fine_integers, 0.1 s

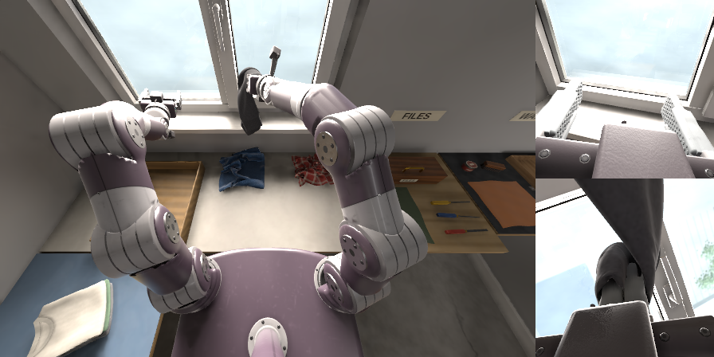R 663 48 1314, 89 34 -30, -28 94 21, 6. L 648 387 1272, 97 24 -9, 22 -96 -19, 94. Base. Head 0 55. Camera 15 2 1635, 57 0 -82, 0 -100 0
66315,4836,131423,-1294,18912,3990,646,64767,38657,127207,-21232,-587,-19033,9400,0,0,0,-3,9586

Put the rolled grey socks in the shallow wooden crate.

66234,4716,131246,2452,19330,6674,558,66538,35446,129520,-19434,2907,-20297,9400,9,3,0,-4,9578
